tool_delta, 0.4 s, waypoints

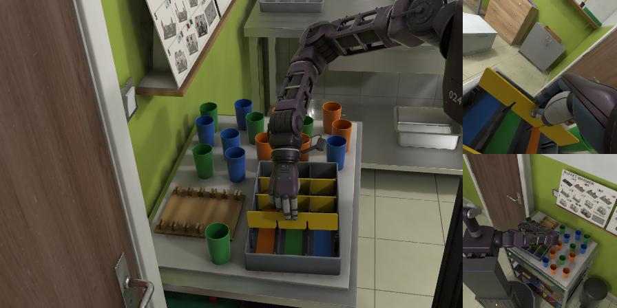R 78 813 896, 3 99 -14, -17 -13 -98, 0, tips 12 34 104, 19 43 106, 5 43 105, -8 32 50, -17 33 46. Base. Camera 934, -4 58 81, 100 7 0

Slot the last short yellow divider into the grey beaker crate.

R502500501500500497500t505533479i496481490m498483489r500500500l501500500 B500500500
